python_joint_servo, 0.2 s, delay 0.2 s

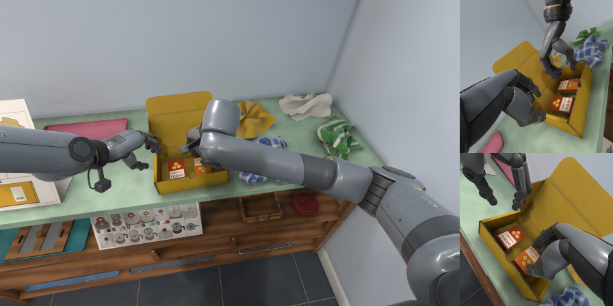R joints 45 38 -54 113 34 -77 50, 562 -10 917, -4 0 -100, 93 37 -4, 35, tips 17 22 124, 26 77 126, 6 70 124, -15 71 121. L joints 117 71 -135 122 147 15 -37, 565 129 942, 27 -26 -93, -67 64 -38, 32, tips 16 -23 124, 26 -71 125, 6 -70 125, -15 -71 121. Torso joints 640. Base. Camera 127 -15 1395, 67 -13 -73, -19 -98 0
right.servo_j([0.793, 0.665, -0.939, 1.967, 0.598, -1.351, 0.876])
right.gripper.move(0.035)
right.move_thumb(0.017, 0.022, 0.124)
right.move_index(0.026, 0.077, 0.126)
right.move_middle(0.006, 0.070, 0.124)
right.move_ring(-0.015, 0.071, 0.121)
left.servo_j([2.036, 1.231, -2.360, 2.131, 2.567, 0.264, -0.648])
left.gripper.move(0.032)
left.move_thumb(0.016, -0.023, 0.124)
left.move_index(0.026, -0.071, 0.125)
left.move_middle(0.006, -0.070, 0.125)
left.move_ring(-0.015, -0.071, 0.121)
torso.move(0.640)
base.move(0.000, 0.000, 0.000)

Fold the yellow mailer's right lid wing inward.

right.servo_j([0.523, 1.107, -0.761, 2.233, 0.768, -0.805, 0.518])
right.gripper.move(0.032)
right.move_index(0.026, 0.071, 0.125)
right.move_middle(0.006, 0.071, 0.125)
left.servo_j([2.032, 1.233, -2.357, 2.129, 2.563, 0.262, -0.646])
left.move_index(0.026, -0.070, 0.125)
left.move_middle(0.006, -0.071, 0.125)
